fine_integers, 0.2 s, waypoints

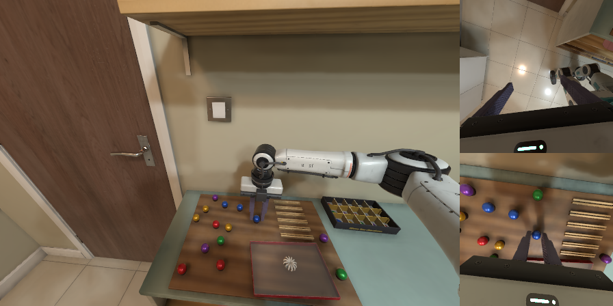R 472 -262 40, 0 0 -100, -47 -88 0, 28. L 271 400 196, 0 0 -100, 0 -100 0, 128. Base. Head -21 30. Camera 154 -32 529, 81 -31 -50, -36 -93 0
47157,-26229,4001,30475,-7584,-6,2825,27061,39965,19583,31410,21,11,12800,0,0,0,-3668,5225

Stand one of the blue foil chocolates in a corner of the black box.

47156,-26232,4021,30477,-7589,6,2577,27062,39965,19583,31410,20,11,12800,0,0,1,-3652,5234
